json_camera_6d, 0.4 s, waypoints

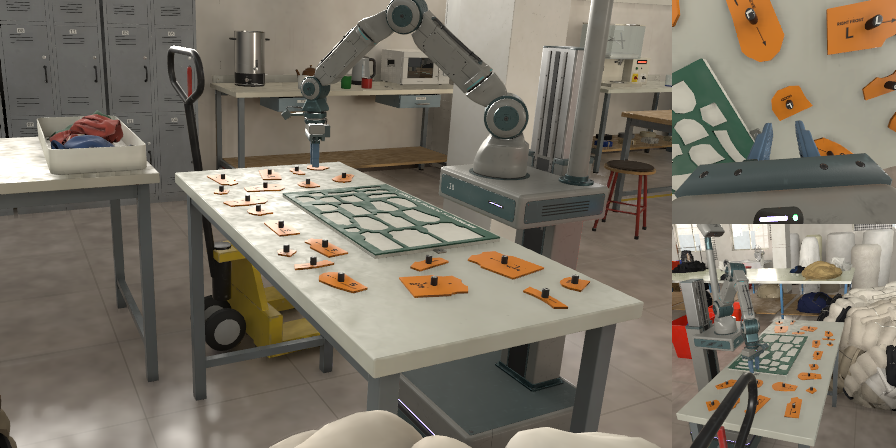R -65 -191 2050, -2 95 30, -15 -30 94, 32. Base. Camera 1329, 4 -95 -30
{"arm": {"position": [-0.065, -0.191, 2.050], "rotation": [-0.989, 0.026, -0.145, -0.146, -0.300, 0.943], "gripper": 0.032}, "base": [0.000, 0.000, 0.000]}

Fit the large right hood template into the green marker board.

{"arm": {"position": [-0.078, -0.180, 2.065], "rotation": [-0.992, 0.007, -0.130, -0.126, -0.304, 0.944], "gripper": 0.032}, "base": [0.000, 0.000, 0.000]}
